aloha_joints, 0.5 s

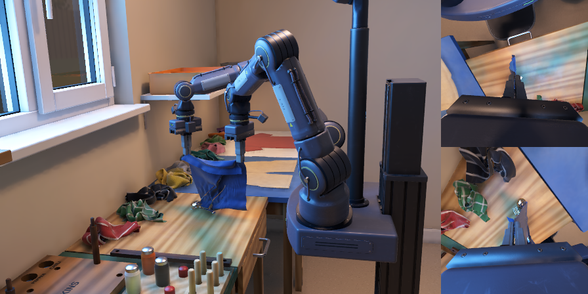R joints -12 42 8 69 -25 77 -114, 558 -110 979, 1 0 -100, -65 -76 0, 2. L joints -41 29 7 102 -19 65 36, 342 -35 978, 1 0 -100, 37 93 0, 2. Torso joints 468. Base. Camera 41 1355 1353, 25 -94 -23, -97 -25 -4
[-0.708, 0.506, 0.115, 1.786, -0.329, 1.129, 0.620, 0.02, -0.217, 0.730, 0.135, 1.206, -0.435, 1.343, -1.988, 0.02, 0.468, 0.000, 0.000, 0.000]

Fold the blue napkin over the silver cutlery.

[-0.756, 0.469, 0.133, 1.841, -0.315, 1.125, 0.684, 0.00, -0.214, 0.639, 0.140, 1.344, -0.432, 1.303, -1.963, 0.05, 0.468, 0.000, 0.000, 0.000]
